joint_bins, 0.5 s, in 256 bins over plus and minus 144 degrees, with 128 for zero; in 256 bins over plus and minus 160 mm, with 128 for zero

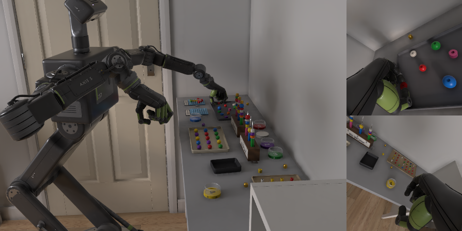R joints 82 80 -58 132 81 -81 43, 390 -284 239, 0 1 -100, 99 16 0, 13, tips 17 27 106, 18 67 107, 7 44 74, -10 40 66, -21 39 60. L joints 50 81 -69 69 70 -37 36, 453 666 1, 0 0 -100, -81 -59 0, 5, tips 17 -33 107, 18 -61 108, 7 -44 74, -10 -41 66, -21 -39 59. Torso joints 374. Base. Camera 729 -1329 660, -24 91 -34, 97 25 -4

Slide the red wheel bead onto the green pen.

128 128 128 128 128 128 128 35 128 128 128 128 128 128 128 128 128 128 128 128 128 128 128 128 128 128 128 128 128 128 14 128 130 127 128 127 127 128 127 126 128 128 127 128 128 126 128 128 128 128
